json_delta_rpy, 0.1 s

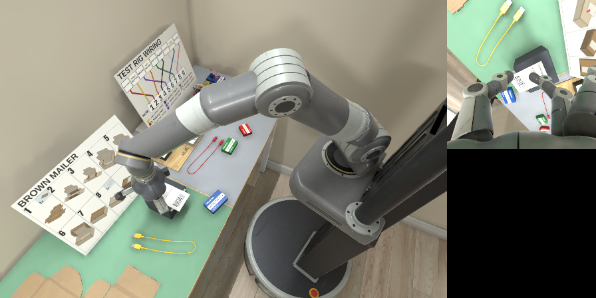R 471 455 955, -1 -1 -100, 95 -30 0, 30, tips 0 -28 176, 30 125 157, 0 25 178, -30 125 157. Base. Camera 64 595 1777, 37 -44 -82, -76 -65 0

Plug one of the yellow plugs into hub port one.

{"arm": {"position": {"x": -5.7, "y": 28.1, "z": -1.9}, "rotation": {"roll": 0.1, "pitch": -0.1, "yaw": -8.1}}}
